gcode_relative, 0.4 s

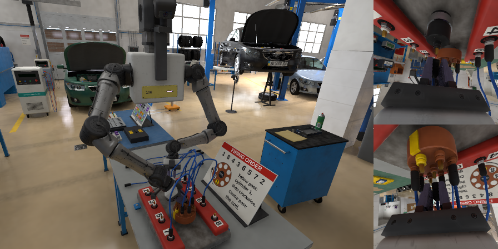R 500 -12 180, 17 62 -76, -97 26 0, 16. L 332 -11 175, 59 -25 -77, 39 92 0, 17. Base. Camera 1182 -300 849, -85 37 -37, 38 92 4

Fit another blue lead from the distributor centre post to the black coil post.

T1 G91 G1 X0.0 Y-0.6 Z-7.0 A0.0 B0.0 C0.0 S0.3
T2 G91 G1 X-0.5 Y0.0 Z-9.9 A0.0 B0.0 C0.0 S0.0
